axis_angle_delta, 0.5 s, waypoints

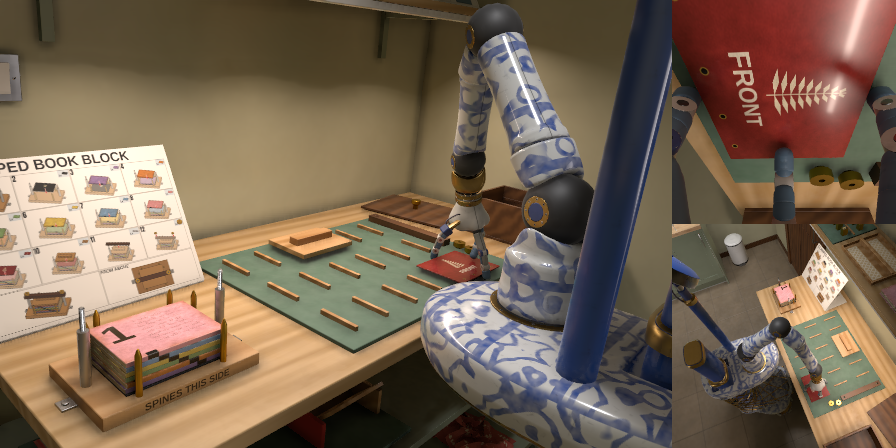R 367 -313 36, -2 -27 -96, 85 -51 13, 107, tips 0 -85 145, 73 42 146, -13 8 147. Base. Camera -265 873 508, 64 -71 -31, -72 -69 8

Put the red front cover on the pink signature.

position: 0.0 0.0 0.0; gripper: 8.6; thumb: 0.0 2.1 0.7; index: 0.0 -0.1 0.0; middle: 0.1 0.0 0.0
base: 0.0 0.0 0.0
